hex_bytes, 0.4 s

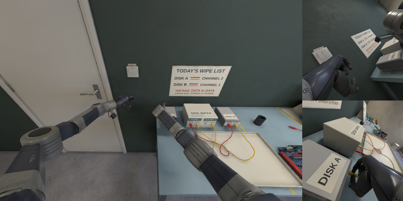R 169 649 538, 2 97 22, 100 -1 -4, 0, tips 15 37 106, 19 56 108, 6 45 62, -10 43 56, -22 42 51. L -130 507 629, 53 71 47, -53 71 -47, 15, tips 17 -25 106, 17 -69 107, 6 -43 75, -10 -40 66, -21 -39 60. Base. Head 0 37. Camera 684, 0 61 80, 100 0 0

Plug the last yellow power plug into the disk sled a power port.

81C7FC8078137E6815FFF800800800800800800800800800800800800800800800800800800800800800D64800800800800800800800800800800800800800800800800800800800800
